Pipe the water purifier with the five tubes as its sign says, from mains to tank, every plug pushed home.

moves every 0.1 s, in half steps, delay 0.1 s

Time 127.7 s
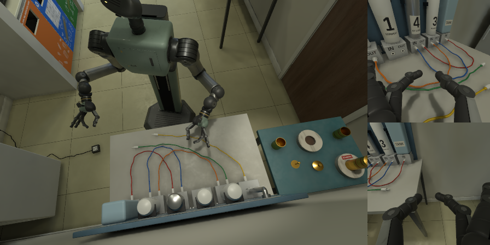C566 R348755357519534408402500480026t500477645i523602629m500521647r477603629e370761477 L506755334456534417412500547026t500523645i523398629m500479647r477400632e513760455

B476560541
B478555538
B481550534
B483544531
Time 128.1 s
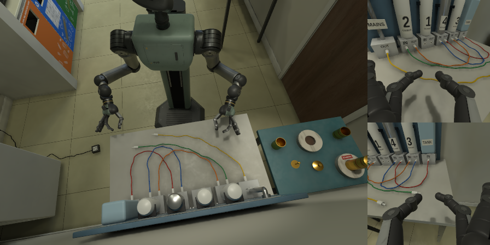C566 R388755353530534411405500468026t500477645i523602629m500521647r477603629e395761475 L547755350466533412407500536026t500523645i523398629m500479647r477400632e539760471

B486536525
B489529520
B492522515
B495513510
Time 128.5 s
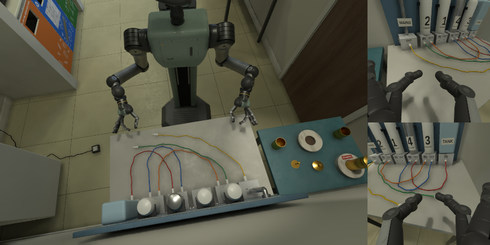C566 R411755353536534413408500461026t500477645i523602629m500521647r477603629e411761475 L570755361473533410404500529026t500523645i523398629m500479647r477400632e555760483

B498506504
B501506504
B503513508
B504523515
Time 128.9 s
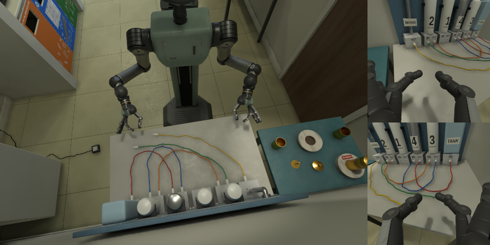C566 R415755352538534414408500460026t500477645i523602629m500521647r477603629e415761475 L574754364474534409404501527026t500523645i523398629m500479647r477400632e559760486

B505532522
L511502502 B506540527
B507548531
B508554535
